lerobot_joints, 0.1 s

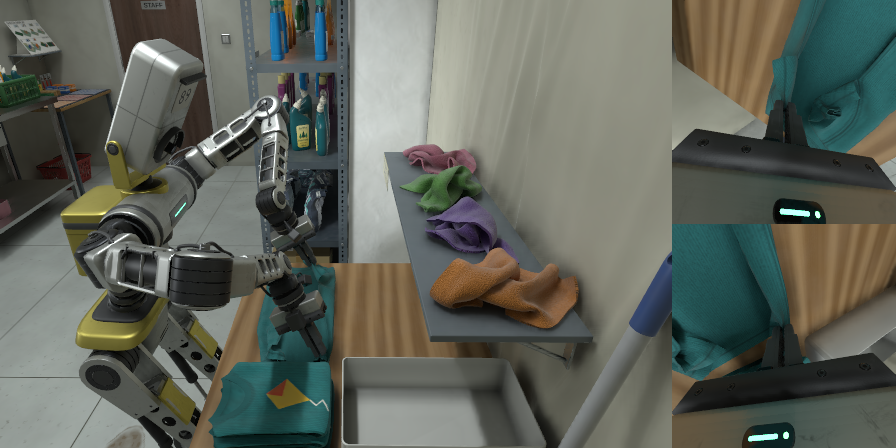R joints 109 38 -126 123 -120 73 4, 440 -189 874, 44 -21 -87, 89 1 45, 4. L joints 124 22 -128 127 -104 64 24, 404 106 924, 44 11 -89, -88 -14 -45, 5. Torso joints 372. Base. Camera 497 -945 1559, -2 89 -45, 100 2 -1
{"right_j1.pos": 108.6, "right_j2.pos": 37.8, "right_j3.pos": -126.2, "right_j4.pos": 122.7, "right_j5.pos": -119.8, "right_j6.pos": 72.8, "right_j7.pos": 4.2, "right_grip.pos": 4, "left_j1.pos": 124.1, "left_j2.pos": 22.2, "left_j3.pos": -127.7, "left_j4.pos": 127.0, "left_j5.pos": -104.5, "left_j6.pos": 64.2, "left_j7.pos": 24.1, "left_grip.pos": 4, "t1.pos": 371.5, "forward.pos": 0.0, "left.pos": 0.0, "turn_left.pos": 0.0}

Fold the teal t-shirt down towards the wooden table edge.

{"right_j1.pos": 108.0, "right_j2.pos": 38.0, "right_j3.pos": -126.8, "right_j4.pos": 124.7, "right_j5.pos": -123.5, "right_j6.pos": 73.6, "right_j7.pos": 7.4, "right_grip.pos": 6, "left_j1.pos": 122.6, "left_j2.pos": 20.1, "left_j3.pos": -128.1, "left_j4.pos": 129.5, "left_j5.pos": -108.5, "left_j6.pos": 66.5, "left_j7.pos": 33.2, "left_grip.pos": 6, "t1.pos": 371.5, "forward.pos": -0.1, "left.pos": 0.0, "turn_left.pos": 0.0}
